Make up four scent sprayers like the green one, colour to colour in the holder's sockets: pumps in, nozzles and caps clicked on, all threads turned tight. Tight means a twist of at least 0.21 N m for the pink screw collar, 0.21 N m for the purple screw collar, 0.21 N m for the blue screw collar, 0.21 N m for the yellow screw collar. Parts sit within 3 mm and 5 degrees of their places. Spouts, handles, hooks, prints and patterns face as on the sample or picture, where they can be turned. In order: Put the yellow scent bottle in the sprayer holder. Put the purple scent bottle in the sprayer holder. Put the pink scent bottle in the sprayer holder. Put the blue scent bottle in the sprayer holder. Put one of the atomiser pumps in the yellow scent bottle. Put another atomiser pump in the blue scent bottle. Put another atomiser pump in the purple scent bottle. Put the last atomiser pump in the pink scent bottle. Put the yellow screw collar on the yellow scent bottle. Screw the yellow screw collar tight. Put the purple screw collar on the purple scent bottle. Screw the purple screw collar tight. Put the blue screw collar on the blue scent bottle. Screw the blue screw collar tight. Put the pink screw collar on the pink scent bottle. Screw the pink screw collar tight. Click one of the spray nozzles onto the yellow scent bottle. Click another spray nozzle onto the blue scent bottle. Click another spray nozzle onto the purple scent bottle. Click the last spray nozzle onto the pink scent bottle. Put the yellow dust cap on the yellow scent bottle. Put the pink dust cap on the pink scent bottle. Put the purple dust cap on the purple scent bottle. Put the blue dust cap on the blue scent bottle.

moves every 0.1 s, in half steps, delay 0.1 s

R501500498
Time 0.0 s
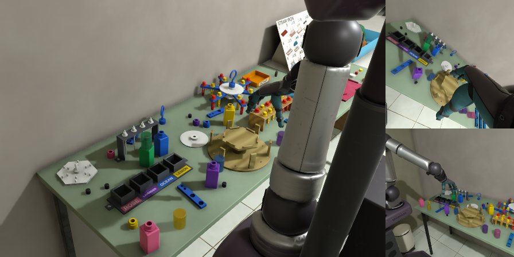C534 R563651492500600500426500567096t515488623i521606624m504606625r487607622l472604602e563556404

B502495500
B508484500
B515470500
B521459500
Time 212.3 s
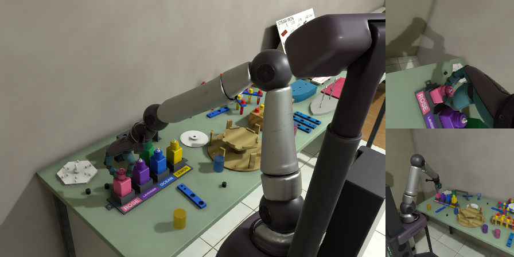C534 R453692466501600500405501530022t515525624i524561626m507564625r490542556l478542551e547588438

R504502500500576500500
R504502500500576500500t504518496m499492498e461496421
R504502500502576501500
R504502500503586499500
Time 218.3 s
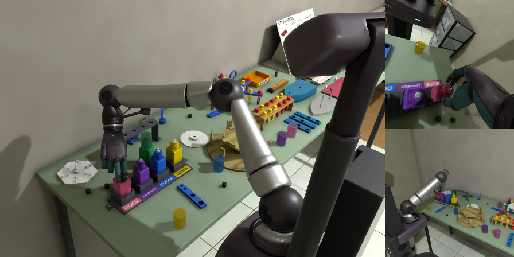C534 R453692466500600500525500403037t515521625i524573626m506573626r490540566l478539560e529629481

hold
hold
hold
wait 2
R501498498500502500500t500506500i500493500m500495500
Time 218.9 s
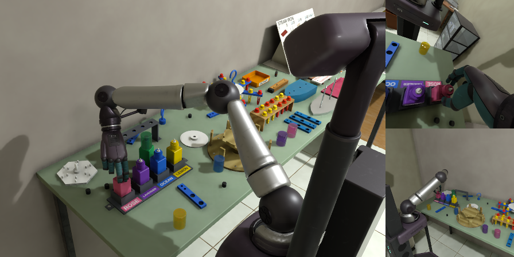C534 R453693466500600500528500404037t515521625i524573626m506573626r490540566l478539560e528629481

R501496498500504500500
Ri500492500m500495500
Rt500505500i500492500m500495500
Rt500501500i500497499m500495500
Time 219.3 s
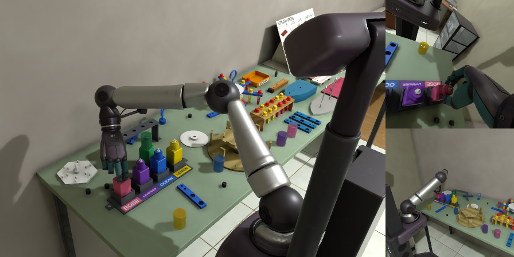C534 R453692466500600500527500404026t515525625i524566626m506567626r490540566l478539560e528629481

R503498499500502500500m500495500
R503500499500512500500m500494500
R504500500500526500500t500508498i499494499m500498499
R504500502500554500500t501515497i499491499m500496498r500500497l501500498
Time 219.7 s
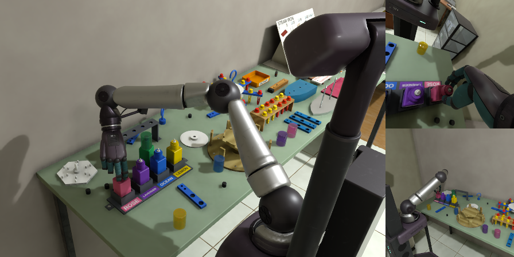C534 R453692466501600500521500402024t515524625i524564625m506564626r490540566l478539560e530628481

R502500501502578501500t502519495i498490498m500495497
R502498501502598501500i498490497m500493497r500500497l501500497
R502498501499610502500t503519495i498489497m500492497r500500497l501500497
R502500501499616502500i498489496m500492496r500500497
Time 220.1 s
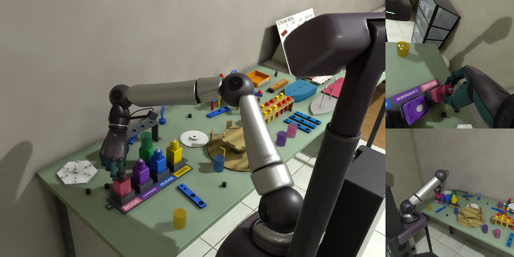C534 R453692466501600500466501406022t514527625i524564626m506564625r490540562l479539556e541621481

R502500501499618502500r500500497l500500498
R503500499500620500500r500500497l500500498
R503500499500620500500
R503500499501620503500t504520494m500493497r500501497l500501498
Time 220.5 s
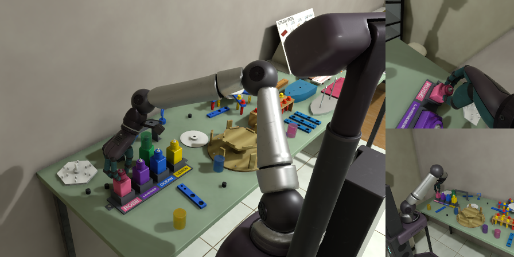C534 R453693466501600500415501447022t514526625i524563626m506564625r490540559l479539554e553607472

R502500501501618503500
R502500501502612501500
R502500501502604501500i498489497r499501498l500501499
R503500499502596501500e459448359
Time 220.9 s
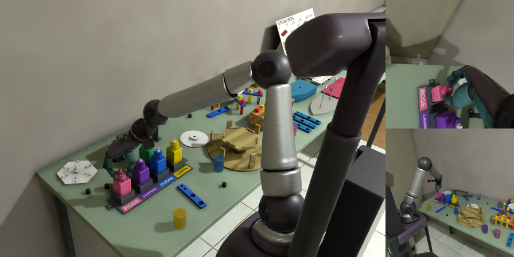C534 R453693466501600500400501500022t514527625i524564626m506564625r490541557l479540552e551592451

R503498499502586501500
R503498499501580503500r500502499l500501499e460476388
R503498499502576501500
R503498499502574501500e458492413
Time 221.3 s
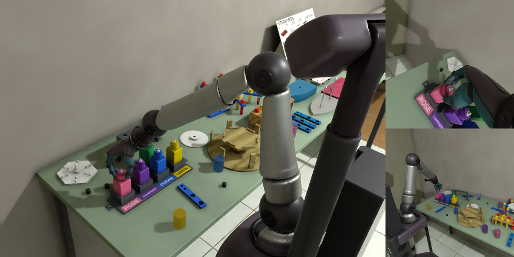C534 R453693466500600499411501545022t515527624i524564626m507564625r490543556l478542551e545587432

R503498499503574499500
R502500501503580499500
R500500500503592499500
R500498500503606499500
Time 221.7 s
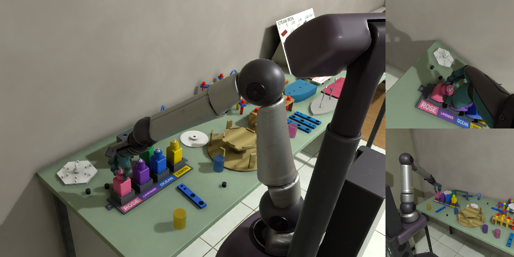C534 R453693466500600498439501579022t515527624i524564626m507564625r490543556l478542551e538587420

R502498501503614497500
R502498501503618497500
R502498501503620497500
R501500498503620497500
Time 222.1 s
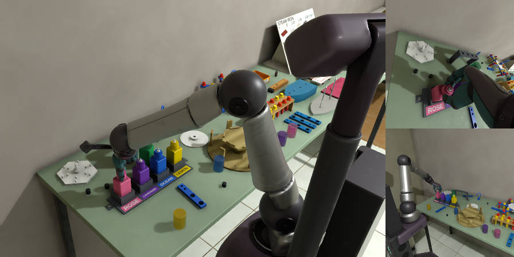C534 R453693467499600499499501600022t515527624i524564626m507564625r490543556l478542551e526592414

R502500496503620497500e409556495
R502500496501618498500
R503500497501618498500
R503500497499614497500
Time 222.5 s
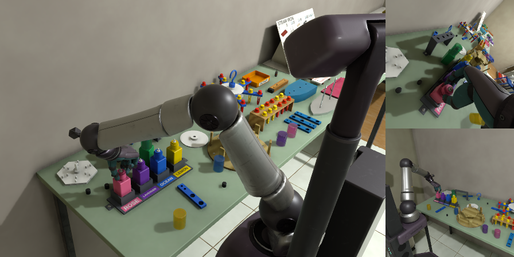C534 R453693467498600500561501579022t515527624i524564626m507564625r490543556l478542551e513601414

R503500497499600497500
R502500496499578497500
R501498498499548497500
hold
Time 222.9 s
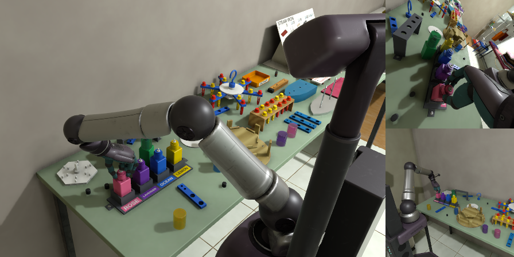C534 R453693467499600501591500542022t515527624i524564626m507564625r490543556l478542551e504608417

hold
hold
Rt504519495
Rt504517496i498489497m499493498
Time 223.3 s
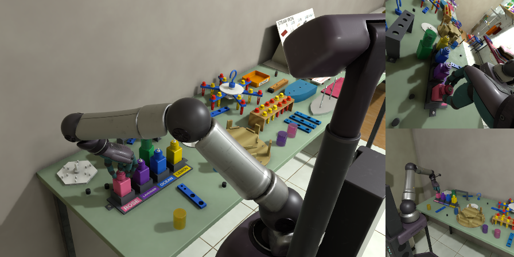C534 R453693467500600500592500539022t515527624i524564626m507564625r490543556l478542551e503609417

Rt502508498i499495499m500497499
R502498501500496500500t499500500i500501500m500501500
R500498500t499497500i500503500m501503500
Rt499496500i500504500m500505500
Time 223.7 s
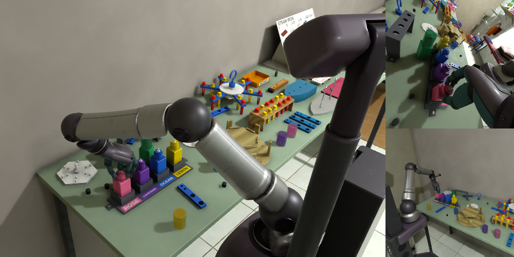C534 R453693467500600500591500540027t515525625i525566626m507567625r490543556l478542551e503609417

R503498499499490502500t500493499i499510499m500508500r500499502l500499501
R504500500499480502500t500496499i499508499r500498506l501498505
R506498500500456500500t500498500i499504499m500503500r500498504l500499504
R504498500500430500500r500497504l501498504
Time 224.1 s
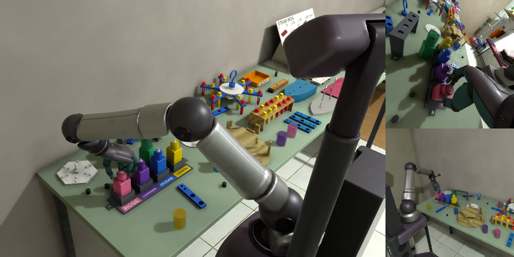C534 R453693467500600500587500549039t515520624i524574625m506573625r490541560l478540555e505607416

R504498500500406500500r500498504l501498503
R503498499500392500500l501499503
R503498499500386500500
R503498499500382500500r500500502l500500501
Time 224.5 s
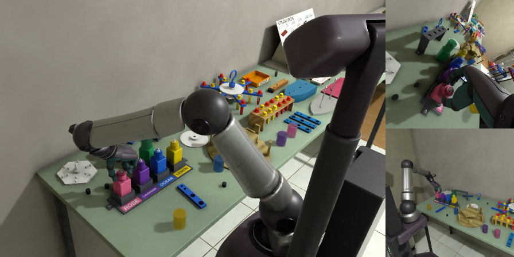C534 R453693467500600499548500588038t515520625i524573625m506573625r490539564l479539558e515599413

R503498499500382500500l500500501
R503498499502382501500r500501501l500500501
R503498499501382503500r500501501
R503498499499382502500
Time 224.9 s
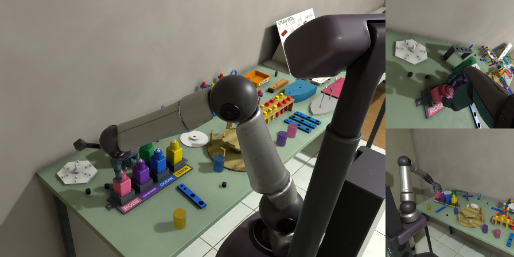C534 R453693467501600500484500599038t515520625i524573625m506573625r490540565l479539559e529591415

R503498497499388502500
R503498499499396502500
R503498499499404502500
R502496501501414503500
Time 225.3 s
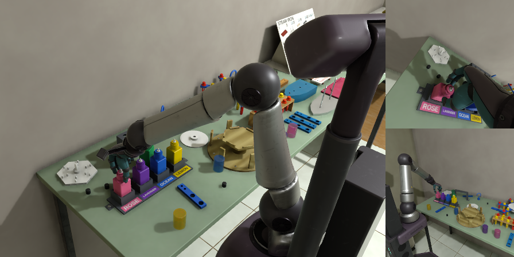C534 R453693466501600499430502572038t515520625i524573625m506573625r490540566l479539559e539588422

R503496503501422503500
R503496503501426503500e544506587
R503496503499424502500e542514597
R501496503499420502500
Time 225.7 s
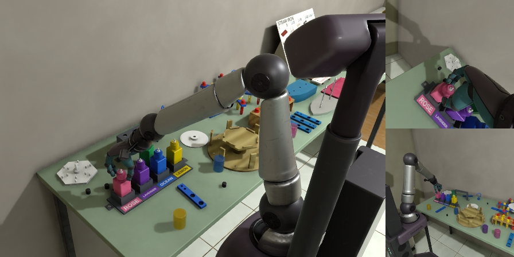C534 R453693466502600500405501530038t515520625i524573625m506573625r490540566l479539559e546588435

R502496501497416501500
R500496500497404503500
R500494500497394503500
R502494501498386504500
